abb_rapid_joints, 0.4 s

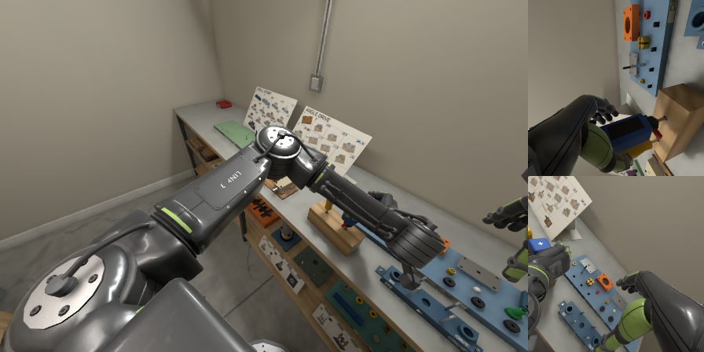R joints 92 51 -64 121 -110 99 -117, 457 -193 314, 0 0 -100, 100 0 0, 96, tips 15 -12 123, 21 106 124, 4 106 125, -13 107 122, -28 104 102. L joints 95 2 -107 95 38 -98 46, 533 13 180, 37 72 -58, -87 49 5, 68, tips 15 -5 124, 21 -89 126, 4 -88 125, -13 -89 122, -27 -90 109. Torso joints 459. Base. Head 36 40. Camera 93 48 597, 62 45 -64, 58 -81 0
T_ROB_R: MoveAbsJ [91.6,51.5,-63.5,120.7,-109.7,98.5,-117.3], vmax, fine, tool0;
T_ROB_R: g_MoveTo 96.0;
T_ROB_R: Set_thumb [15.0,-12.0,123.1];
T_ROB_R: Set_index [21.1,105.7,124.2];
T_ROB_R: Set_middle [4.0,106.3,125.3];
T_ROB_R: Set_ring [-12.5,106.7,121.6];
T_ROB_R: Set_little [-28.1,104.4,102.2];
T_ROB_L: MoveAbsJ [95.2,2.3,-107.4,94.9,38.2,-97.8,46.4], vmax, fine, tool0;
T_ROB_L: g_MoveTo 68.2;
T_ROB_L: Set_thumb [15.1,-5.1,124.1];
T_ROB_L: Set_index [21.2,-88.6,125.7];
T_ROB_L: Set_middle [4.1,-88.0,125.0];
T_ROB_L: Set_ring [-12.6,-88.5,121.9];
T_ROB_L: Set_little [-27.2,-90.2,108.9];
Set_torso [458.5];
Set_base [0.0,0.0,0.0];
Set_head [35.5,39.9];

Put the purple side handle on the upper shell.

T_ROB_R: Set_thumb [14.9,-12.0,123.1];
T_ROB_L: MoveAbsJ [97.0,-1.3,-104.1,93.8,40.9,-101.2,45.2], vmax, fine, tool0;
T_ROB_L: g_MoveTo 68.0;
T_ROB_L: Set_thumb [15.2,-5.4,124.1];
T_ROB_L: Set_index [21.1,-89.1,125.5];
T_ROB_L: Set_middle [4.2,-88.1,124.8];
T_ROB_L: Set_ring [-12.6,-88.7,121.9];
T_ROB_L: Set_little [-27.1,-90.2,108.5];
Set_head [35.7,39.9];
